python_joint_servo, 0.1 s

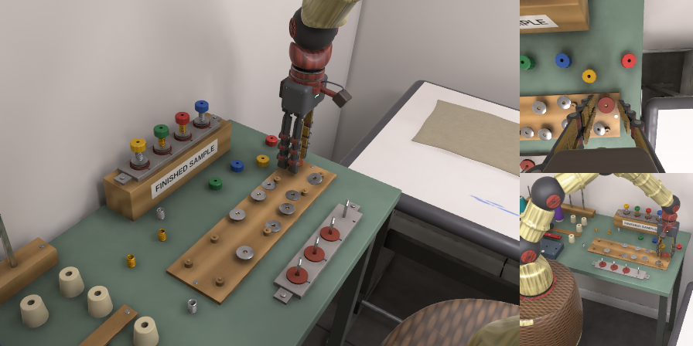R joints 40 34 28 78 0 40 -41, 528 -411 35, 0 0 -100, 3 -100 0, 46. Torso joints 250. Camera 147 349 623, 42 -68 -60, -82 -57 7
arm.servo_j([0.692, 0.590, 0.494, 1.354, 0.001, 0.701, -0.720])
arm.gripper.move(0.046)
torso.move(0.250)

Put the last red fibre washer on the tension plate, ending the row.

arm.servo_j([0.692, 0.592, 0.492, 1.352, 0.001, 0.706, -0.720])
arm.gripper.move(0.029)
